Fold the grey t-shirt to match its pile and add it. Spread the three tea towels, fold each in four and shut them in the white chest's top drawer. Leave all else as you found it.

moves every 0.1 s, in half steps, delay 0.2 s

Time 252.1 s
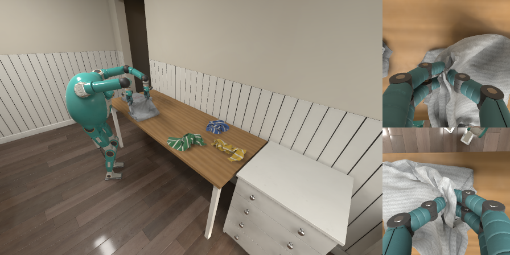C532 R340685659502600498426503568001t500491643i512510645m488509645e361608590 L378685698502600498568497427000t500507643i512491646m488491646e313613738

R519456474501504502500 L527456480503494503500
R519458474 L528458478502494500500
R521462472500502500500 L528462478
R523462473500502498500 L528462478501498496500e517478471
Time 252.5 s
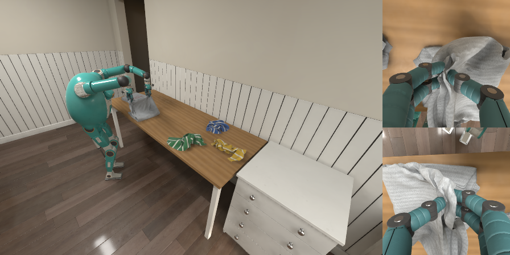C532 R343677654501600500428501569001t500491643i512510645m488509645e362604583 L382677694500600500571500429000t500507643i512491646m488491646e317610733

R524464471499500494500 L528464476499500494500
R524464469498500493500 L530462476498500491500
R524466469496500493500 L531466475498500491500
R521472474498500493500 L526472479498500493500
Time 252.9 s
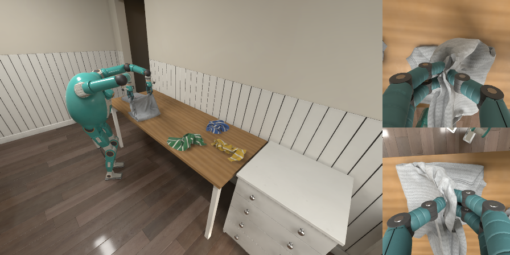C532 R348669648504600500428503570001t500491643i512510645m488509645e362599576 L389669689504600500572497430000t500507643i512491646m488491646e321606727

R515482481499500496500 L518482486499500496500
R509490490 L510490492
hold
hold
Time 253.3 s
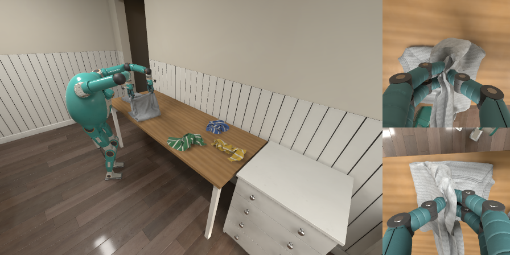C532 R353663642508600499429506570001t500491643i512510645m488509645e361596569 L394663685508600499571493430000t500507643i512491646m488491646e324604723

L500500502
hold
B501499500
B503496500
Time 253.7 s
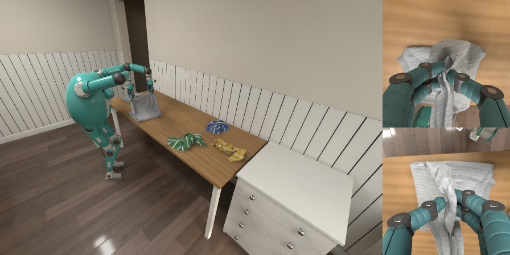C532 R353663642508600498429507570001t500491643i512510645m488509645e361596570 L394663685508600499571493430000t500507643i512491646m488491646e324604723

B506491500
B508487500
B511483501
B513479501
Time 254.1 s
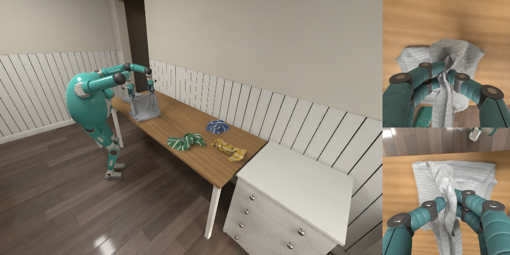C532 R356663640508600498429507570001t500491643i512510645m488509645e364596567 L397663682508600499571493430000t500507643i512491646m488491646e327604720

B515476500
B517473500
B520470501
B521467501
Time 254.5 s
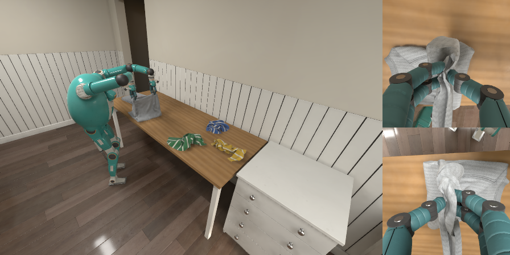C532 R363663633508600498429507570001t500491643i512510645m488509645e370596561 L404663675508600499572493430000t500507643i512491646m488491646e333604714

B522465500
B523463500
B523463501
B524463501
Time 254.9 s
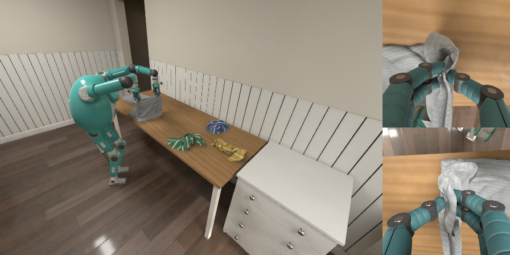C532 R375663621508600498429507570001t500491643i512510645m488509645e382596550 L416663664508600499572493431000t500507643i512491646m488491646e345604703

B524463501
B524462500
B524463500
B523464501
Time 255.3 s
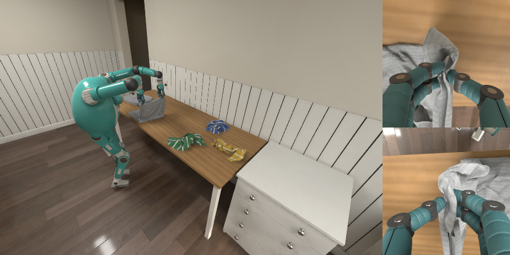C532 R391663606508600498428507569001t500491643i512510645m488509645e400596533 L432663649508600499572493431000t500507643i512491646m488491646e362604686

B521466501
B520469501
B518471500
B517474500
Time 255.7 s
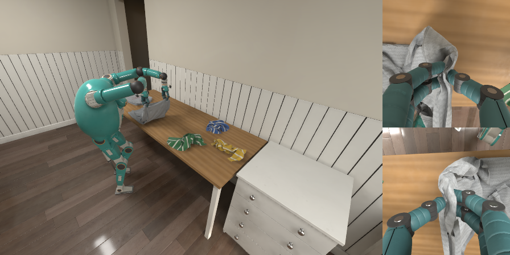C532 R404663594508600498428506569001t500491643i512510645m488509645e413596521 L445663637508600499572493431000t500507643i512491646m488491646e374604674

B515477500
B512481501
B509485501
B507489500
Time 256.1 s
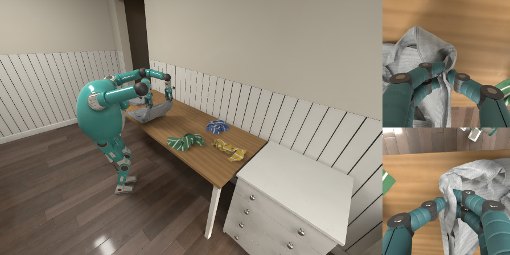C532 R413663586507600499428506569001t500491643i512510645m488509645e422596513 L454663629508600499572493431000t500507643i512491646m488491646e383604666

B504493500
hold
hold
hold
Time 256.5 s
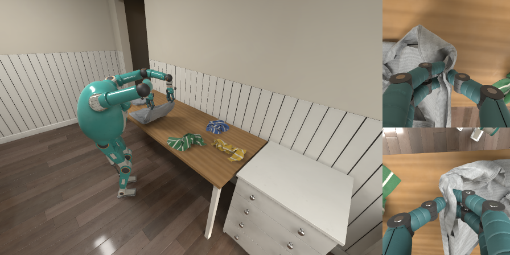C532 R416663583507600499428506569001t500491643i512510645m488509645e424596511 L456663626508600499572493431000t500507643i512491646m488491646e386604663

hold
hold
hold
hold
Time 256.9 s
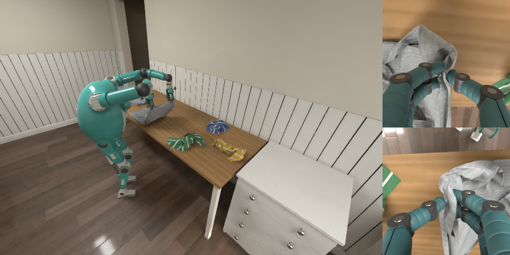C532 R415663583508600498428507569001t500491643i512510645m488509645e424596511 L456663626508600499572493431000t500507643i512491646m488491646e386604663

hold
hold
R498500501 L498500501 B501499500
R495500505 L495500505 B502497500
R492500508 L492500508 B503495500
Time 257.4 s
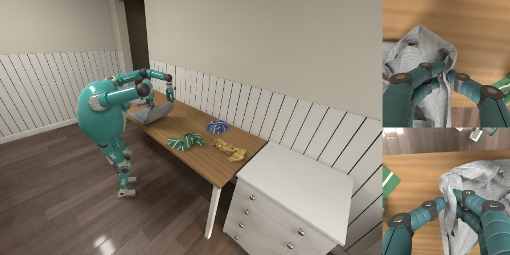C532 R415663583508600498428507569001t500491643i512510645m488509645e425596511 L456663626508600499572493431000t500507643i512491646m488491646e386604663

R491500510 L491500510 B503494500
R489500512 L489500512 B504493500
R484500515 L486500515 B505492500
R483500516 L483500516 B506490500
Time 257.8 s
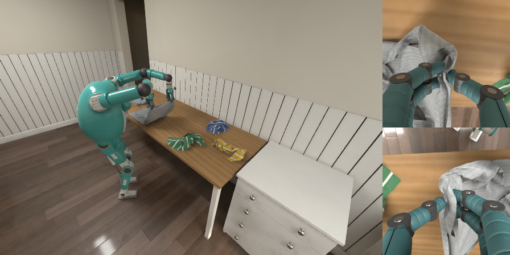C532 R415663584508600498428507569001t500491643i512510645m488509645e426596511 L456663626508600499572493431000t500507643i512491646m488491646e386604664

R483500518 L483500518 B507489500
R481500518 L481500518 B508488500
R479500519 L479498519 B508488500
R478500521 L478500521 B508487500
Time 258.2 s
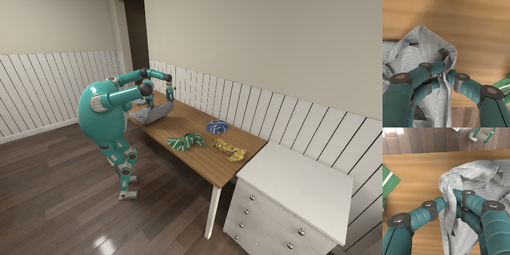C532 R415663584508600498428507569001t500491643i512510645m488509645e429595512 L456663627508600499572493431000t500507643i512491646m488491646e386604665

R478498523 L478500523 B508486500
R478498523 L478500523 B508486500
R476500523 L476500521 B508486500
R476500523 L476500523 B509486500
